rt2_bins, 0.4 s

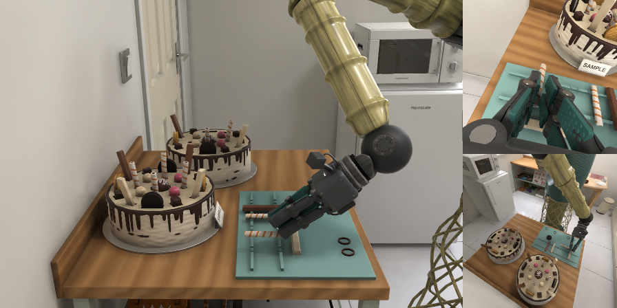R 693 64 75, 74 -24 -62, -33 -94 -4, 10. Base. Camera 1002 799 512, -26 -90 -35, -96 28 -2

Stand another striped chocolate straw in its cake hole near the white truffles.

0 132 101 201 174 133 105 237 128 128 128
